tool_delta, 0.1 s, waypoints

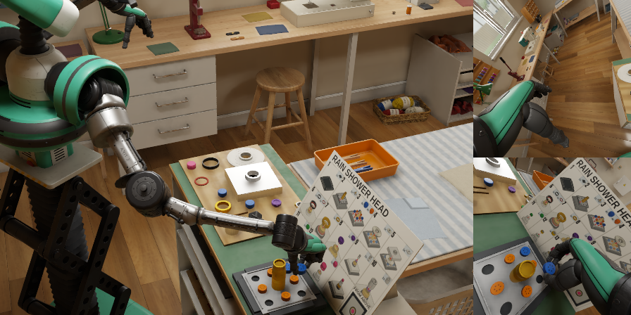R 161 1084 1125, -1 100 1, 65 0 76, 23, tips 15 27 124, 24 65 125, 6 65 125, -10 42 58, -22 41 53. L -328 784 1880, 0 100 0, -61 0 -79, 96, tips 15 12 123, 21 -106 124, 4 -106 125, -13 -107 122, -28 -104 102. Base. Camera 1189, 0 56 83, 100 0 0

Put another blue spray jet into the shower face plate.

R484490544501499501486t500508498i499498499m500494498r500500500l501500501 L500500500500500500500 B500500500
